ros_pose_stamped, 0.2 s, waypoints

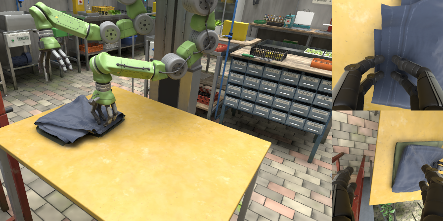R 396 -349 192, 3 26 -96, -21 95 25, 126, tips 18 -74 147, 18 74 146, -18 74 147, -18 -75 146. L 411 -18 46, 0 0 -100, 18 -98 0, 12, tips 19 15 147, 18 -14 146, -18 -14 146, -18 14 146. Base. Camera 1065 691 593, -76 -47 -45, -56 83 7
right_pose: {position: {x: 0.3962, y: -0.3493, z: 0.1917}, orientation: {x: -0.101, y: 0.986, z: 0.130, w: 0.028}}
right_gripper: {position: 0.1261}
right_thumb: {thumb_x: 0.0183, thumb_y: -0.0744, thumb_z: 0.1466}
right_index: {index_x: 0.0184, index_y: 0.0741, index_z: 0.1464}
right_middle: {middle_x: -0.0184, middle_y: 0.0743, middle_z: 0.1466}
right_ring: {ring_x: -0.0184, ring_y: -0.0746, ring_z: 0.1460}
left_pose: {position: {x: 0.4111, y: -0.0175, z: 0.0459}, orientation: {x: 0.996, y: 0.092, z: -0.001, w: 0.000}}
left_gripper: {position: 0.0124}
left_thumb: {thumb_x: 0.0185, thumb_y: 0.0147, thumb_z: 0.1467}
left_index: {index_x: 0.0184, index_y: -0.0137, index_z: 0.1462}
left_middle: {middle_x: -0.0184, middle_y: -0.0142, middle_z: 0.1463}
left_ring: {ring_x: -0.0184, ring_y: 0.0142, ring_z: 0.1465}
base: {forward: 0.0000, left: 0.0000, turn_left: 0.000}

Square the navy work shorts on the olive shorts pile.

right_pose: {position: {x: 0.3963, y: -0.3496, z: 0.1916}, orientation: {x: -0.101, y: 0.986, z: 0.131, w: 0.028}}
right_thumb: {thumb_x: 0.0183, thumb_y: -0.0742, thumb_z: 0.1467}
right_index: {index_x: 0.0184, index_y: 0.0738, index_z: 0.1464}
right_middle: {middle_x: -0.0184, middle_y: 0.0736, middle_z: 0.1464}
right_ring: {ring_x: -0.0184, ring_y: -0.0745, ring_z: 0.1461}
left_pose: {position: {x: 0.4063, y: -0.0194, z: 0.0453}, orientation: {x: 0.995, y: 0.099, z: -0.001, w: -0.001}}
left_gripper: {position: 0.0130}
left_thumb: {thumb_x: 0.0185, thumb_y: 0.0148, thumb_z: 0.1458}
left_index: {index_x: 0.0184, index_y: -0.0133, index_z: 0.1463}
left_middle: {middle_x: -0.0184, middle_y: -0.0150, middle_z: 0.1467}
left_ring: {ring_x: -0.0184, ring_y: 0.0155, ring_z: 0.1470}
